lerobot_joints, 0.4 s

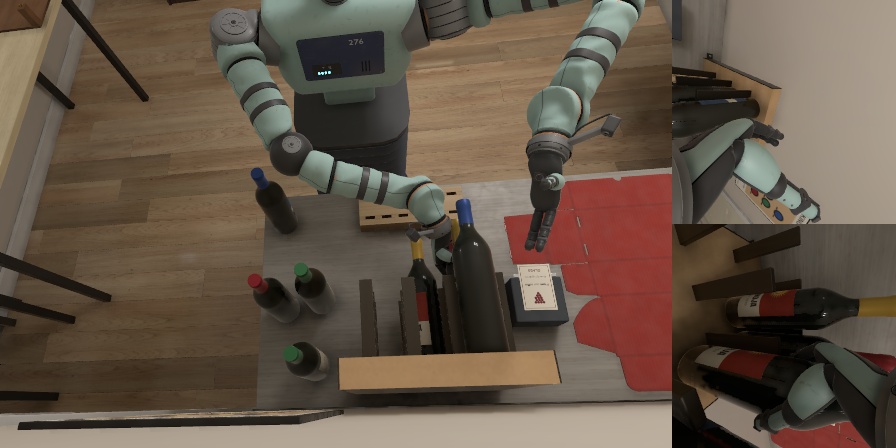R joints 87 -3 -86 58 50 -57 -104, 559 232 230, 80 61 -4, 8 -16 -98, 75, tips 12 0 104, 17 90 104, 2 84 105. L joints 127 95 -124 117 -10 -19 -64, 560 288 559, 71 -46 53, -60 0 80, 81, tips 12 11 103, 18 -89 104, 3 -89 106. Torso joints 329. Base. Camera 799 60 1140, -39 -10 -91, 2 99 -12
{"right_j1.pos": 87.3, "right_j2.pos": -2.6, "right_j3.pos": -85.7, "right_j4.pos": 57.9, "right_j5.pos": 50.2, "right_j6.pos": -56.8, "right_j7.pos": -103.6, "right_grip.pos": 92, "right_thumb_x.pos": 12.3, "right_thumb_y.pos": 0.1, "right_thumb_z.pos": 104.4, "right_index_x.pos": 16.9, "right_index_y.pos": 90.5, "right_index_z.pos": 103.7, "right_middle_x.pos": 2.1, "right_middle_y.pos": 83.9, "right_middle_z.pos": 105.1, "left_j1.pos": 127.2, "left_j2.pos": 95.2, "left_j3.pos": -123.7, "left_j4.pos": 116.6, "left_j5.pos": -10.2, "left_j6.pos": -19.0, "left_j7.pos": -64.3, "left_grip.pos": 100, "left_thumb_x.pos": 12.3, "left_thumb_y.pos": 10.5, "left_thumb_z.pos": 103.2, "left_index_x.pos": 17.7, "left_index_y.pos": -89.4, "left_index_z.pos": 104.1, "left_middle_x.pos": 3.3, "left_middle_y.pos": -89.4, "left_middle_z.pos": 105.7, "t1.pos": 329.0, "forward.pos": 0.0, "left.pos": 0.0, "turn_left.pos": 0.0}

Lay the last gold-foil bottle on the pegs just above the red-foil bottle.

{"right_j1.pos": 87.5, "right_j2.pos": -1.3, "right_j3.pos": -85.6, "right_j4.pos": 59.1, "right_j5.pos": 52.7, "right_j6.pos": -55.2, "right_j7.pos": -106.8, "right_grip.pos": 100, "right_thumb_x.pos": 13.6, "right_thumb_y.pos": -11.6, "right_thumb_z.pos": 102.4, "right_index_x.pos": 17.2, "right_index_y.pos": 88.2, "right_index_z.pos": 104.8, "right_middle_x.pos": 3.4, "right_middle_y.pos": 89.4, "right_middle_z.pos": 105.2, "left_j1.pos": 127.4, "left_j2.pos": 95.3, "left_j3.pos": -123.9, "left_j4.pos": 116.8, "left_j5.pos": -10.0, "left_j6.pos": -19.1, "left_j7.pos": -64.5, "left_grip.pos": 100, "left_thumb_x.pos": 12.5, "left_thumb_y.pos": 10.1, "left_thumb_z.pos": 103.3, "left_index_x.pos": 17.2, "left_index_y.pos": -88.7, "left_index_z.pos": 104.2, "left_middle_x.pos": 3.3, "left_middle_y.pos": -89.6, "left_middle_z.pos": 105.7, "t1.pos": 329.0, "forward.pos": 0.1, "left.pos": -0.1, "turn_left.pos": 0.0}
